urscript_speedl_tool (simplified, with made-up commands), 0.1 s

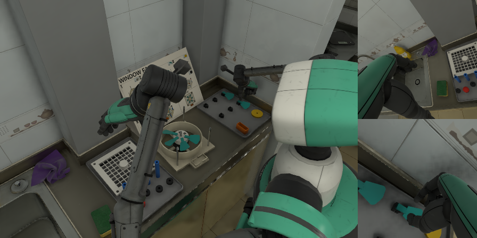R 337 877 1102, 0 100 0, 73 0 69, 13, tips 15 27 125, 15 67 126, 6 44 74, -10 40 66, -21 39 60. L -108 472 446, 0 100 0, 87 0 -49, 96, tips 15 12 123, 21 -106 124, 4 -106 125, -13 -107 122, -28 -104 102. Base. Camera 1719, 0 69 73, 100 -1 0

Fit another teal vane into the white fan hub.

right: speedl(in_tool([0.030, 0.002, 0.022, 0.00, 0.00, 0.00]), a=5)
right: rq_move(221)
right: set_thumb([0.000, 0.000, 0.000])
right: set_index([0.000, 0.000, 0.000])
right: set_middle([0.000, 0.000, 0.000])
right: set_ring([0.000, 0.000, 0.000])
right: set_little([0.000, 0.000, 0.000])
left: speedl(in_tool([0.000, 0.000, 0.000, 0.00, 0.00, 0.00]), a=5)
left: rq_move(0)
left: set_thumb([0.000, 0.000, 0.000])
left: set_index([0.000, 0.000, 0.000])
left: set_middle([0.000, 0.000, 0.000])
left: set_ring([0.000, 0.000, 0.000])
left: set_little([0.000, 0.000, 0.000])
set_base([0.000, 0.000, 0.00])
